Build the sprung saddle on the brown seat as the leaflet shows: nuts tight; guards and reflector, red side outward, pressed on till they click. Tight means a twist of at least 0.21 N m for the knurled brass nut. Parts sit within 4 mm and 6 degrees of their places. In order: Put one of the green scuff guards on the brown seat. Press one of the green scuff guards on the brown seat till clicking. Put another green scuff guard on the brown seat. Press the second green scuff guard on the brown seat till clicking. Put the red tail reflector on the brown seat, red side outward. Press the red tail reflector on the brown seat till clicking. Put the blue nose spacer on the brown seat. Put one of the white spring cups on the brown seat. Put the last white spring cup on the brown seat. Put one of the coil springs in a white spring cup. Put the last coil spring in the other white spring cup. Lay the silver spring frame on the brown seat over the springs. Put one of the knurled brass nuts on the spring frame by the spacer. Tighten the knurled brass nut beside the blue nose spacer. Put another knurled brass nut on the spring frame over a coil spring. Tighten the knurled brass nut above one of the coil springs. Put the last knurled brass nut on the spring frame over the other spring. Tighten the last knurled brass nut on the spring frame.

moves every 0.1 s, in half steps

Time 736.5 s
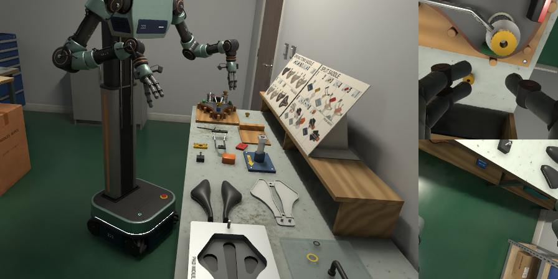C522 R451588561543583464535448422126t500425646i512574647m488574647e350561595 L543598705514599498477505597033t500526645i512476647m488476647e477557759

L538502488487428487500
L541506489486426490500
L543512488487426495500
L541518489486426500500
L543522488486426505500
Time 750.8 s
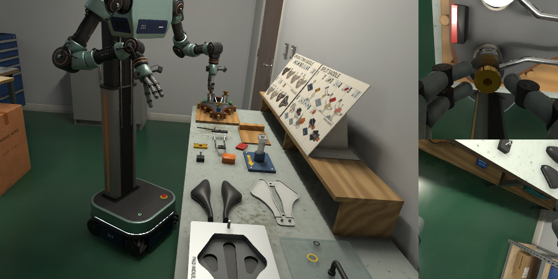C522 R451588561543583464535448422126t500425646i512574647m488574647e350561595 L513604707501600500520500402031t500524645i512476647m488477646e461556767

L497498499500450500500
L497498499
L498500501500498500500
hold
L498498501
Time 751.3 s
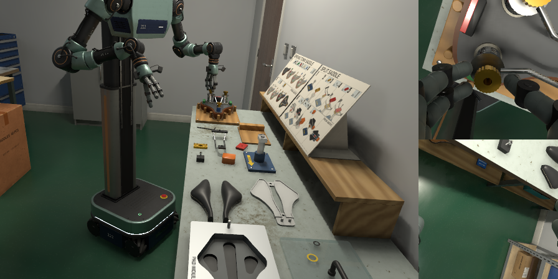C522 R451588561543583464535448422126t500425646i512574647m488574647e350561595 L513604707501600500541500409031t500524645i512476647m488477646e461556767

hold
L497500499t500495500i500506499m500504500
L499504498
L499504498i500505500m500504500
Lt500501500i500504500m500504500
L498500501i500499500m500504500
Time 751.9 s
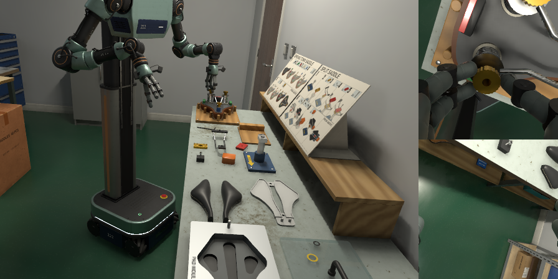C522 R451588561543583464535448422126t500425646i512574647m488574647e350561595 L513605707501600500541500409023t500521645i512481647m488480646e461557766

Lt500498500i500501500m500501500
L500500500500522500500t500492498i500505499m500503499
L499500498500566500500t500491497i500506498m500504498
L498500501500600500500t500494498i500505498
L498500501500614500500t500493498i500505498m500506498
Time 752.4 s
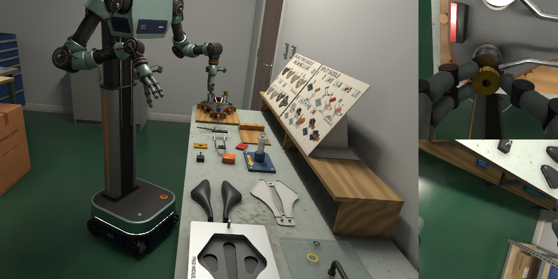C522 R451588561543583464535448422126t500425646i512574647m488574647e350561595 L513605707500600500501500400021t500520645i512483646m488482646e461556766

L498498501500618500500t500492497i500506498m500507498
L498498501500616500500t500490497i500507498m500507498
L500500500500616500500t500488496i500508498m500508498
L500498500502616499500i500508497m500508497
L500498500502618499500
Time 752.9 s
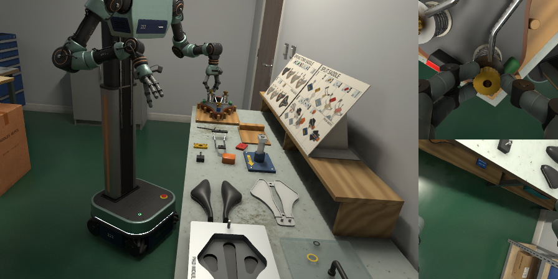C522 R451588561543583464535448422126t500425646i512574647m488574647e350561595 L513605707501600500413501451020t500520645i512484646m488482646e460557766

L500500500500616500500
L501498502500616500500
L500498500500618500500t500489496i500506498m500507498
L500498500500618500500t500488496i500507498m500508498
L500498500500616500500
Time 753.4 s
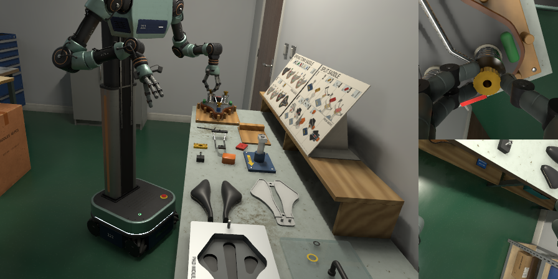C522 R451588561543583464535448422126t500425646i512574647m488574647e350561595 L513605707500600500415500553020t500520645i512484646m488482646e461556767

L501498497502616499500
L501500497502616499500m500508497
L501498497500618500500
L500498500501616502500
L499500498501618502500
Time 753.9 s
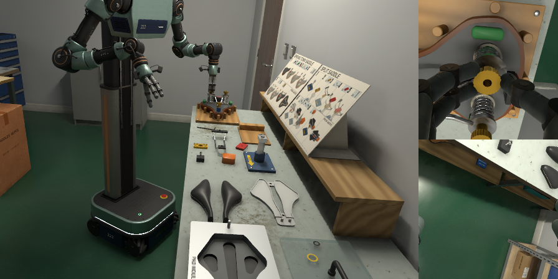C522 R451588561543583464535448422126t500425646i512574647m488574647e350561595 L513606707500600500505500600020t500520645i512484646m488483646e461556767

L499500498500618500500
L497498499500618500500
L497498499500616500500
L497500499500616500500
L497500499500616500500
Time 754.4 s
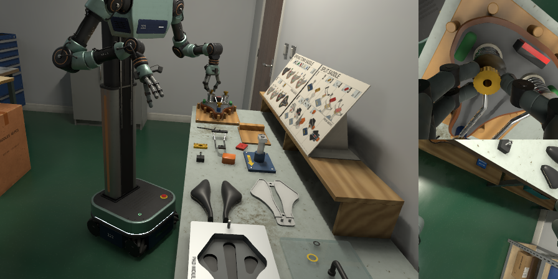C522 R451588561543583464535448422126t500425646i512574647m488574647e350561595 L513606707500600500590500543020t500520645i512484646m488483646e461556767

L497498499502618499500i500506498m500506498
L497498499502616499500t500487495i500507498m500507498
L497498499500616500500
L496500501501606502500
L496500501500566500500i500508497
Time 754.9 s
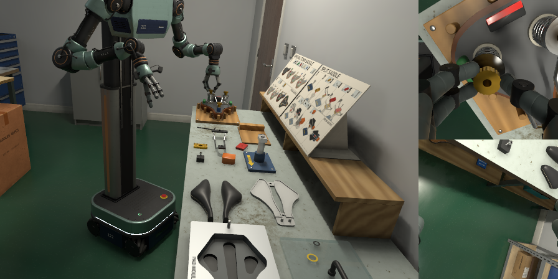C522 R451588561543583464535448422126t500425646i512574647m488574647e350561595 L513606707500600500583500445020t500520645i512483646m488483646e461557766

L496498501500524500500
L497498502
hold
Lt500491497i500505498m500505498
Lt500497499i500502499m500502499
Lt500501500i500499500m500499500
Lt500502500i500498500m500498500
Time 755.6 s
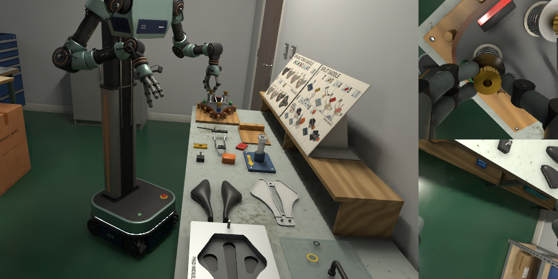C522 R451588561543583464535448422126t500425646i512574647m488574647e350561595 L513606707500600500577500436023t500521645i512482646m488482646e461556766

Lt500503500i500496500m500496500
hold
Lm500498500
hold
Li500498500m500499500
L499494498
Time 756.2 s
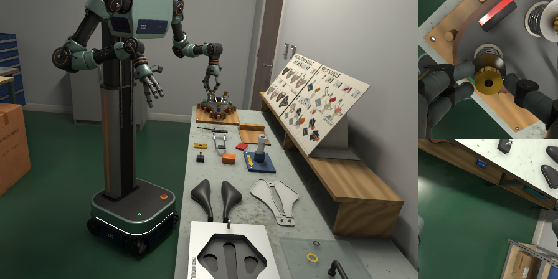C522 R451588561543583464535448422126t500425646i512574647m488574647e350561595 L513606707500600500577500436029t500524645i512478646m488478646e460556766

L499490498500490500500m500499501
L498492501500448500500t500501500
L498496501500408500500i500499500m500499500
L498500501500388500500
L498500501499384498500
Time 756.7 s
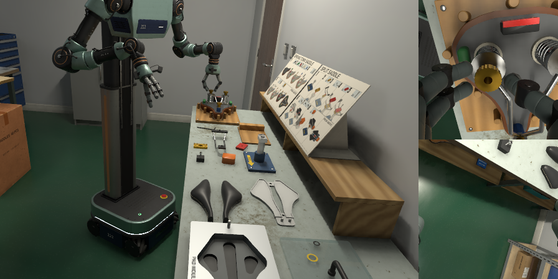C522 R451588561543583464535448422126t500425646i512574647m488574647e350561595 L513605707500600500600500498031t500525645i512477646m488477646e461556767

L498498501500382500500
L498498501500384500500
L500498500500382500500
L498500501500382500500
L498498501499384498500
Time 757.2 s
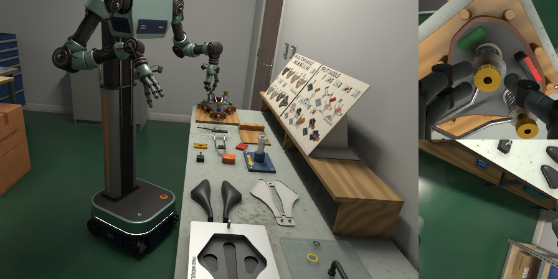C522 R451588561543583464535448422126t500425646i512574647m488574647e350561595 L513605707500600500550499587031t500525645i512477646m488477646e461556767

L497498499499384498500
L497498499500384500500
L500498500498382501500
L500500500499382498500
L498500501500384500500
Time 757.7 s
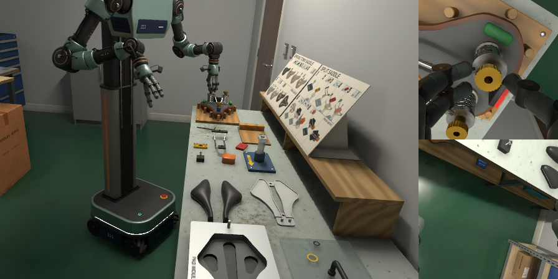C522 R451588561543583464535448422126t500425646i512574647m488574647e350561595 L513605707501600500458500591031t500525645i512477646m488477646e461556767

L497498499500384500500
L498498501499382498500
L498498501499382498500
L498498501497386499500
L500498500498382501500
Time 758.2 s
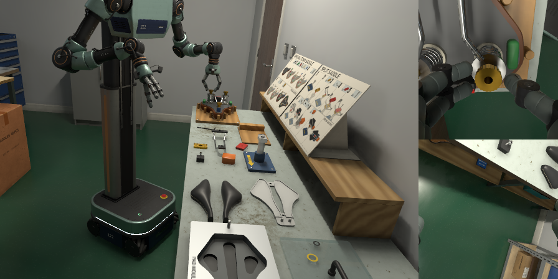C522 R451588561543583464535448422126t500425646i512574647m488574647e350561595 L513604707501600500400501495031t500525645i512477646m488477646e461556767

L498500501500384500500
L498500501500386500500
L497498499499384498500
L497498499499382498500
L498498501500384500500
